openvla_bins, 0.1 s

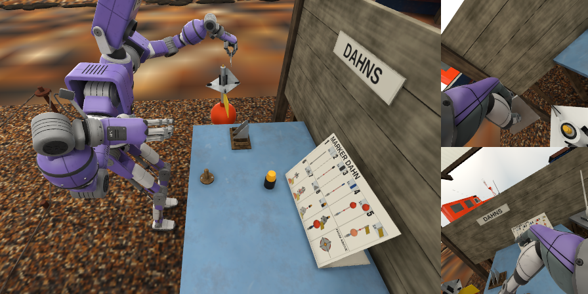R -193 -73 599, 24 -27 93, 96 18 -20, 96, tips 15 -12 123, 21 106 124, 4 106 125, -13 107 122. L 66 -575 1333, 9 56 82, -99 12 3, 0, tips 16 -39 123, 24 -51 125, 7 -52 125, -10 -42 56. Base. Camera 1658, -2 -71 -71

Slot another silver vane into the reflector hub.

128 128 128 128 128 128 255 128 128 128 128 128 128 128 128 128 128 128 128 116 130 129 119 127 126 0 128 128 128 128 128 128 128 128 128 128 128 128 128 128 128
